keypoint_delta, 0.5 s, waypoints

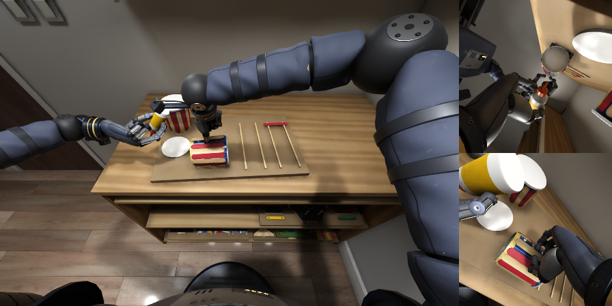R -71 398 394, 9 98 -16, -9 16 98, 5, tips 18 33 107, 18 60 108, 6 45 63, -10 43 56, -22 42 51. L -216 328 399, 77 -15 62, -63 -38 68, 29, tips 15 -23 125, 24 -67 125, 6 -69 126, -10 -43 55, -22 -42 50. Base. Head 1 50. Camera 520, 0 77 64, 100 0 0

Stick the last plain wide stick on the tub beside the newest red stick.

R501508498500502508499500497t501504497i501495498m500499501r500500500l501499501 L500500500509505490491494510t500490498i499505499m500505499r500500500l500500500 E499500
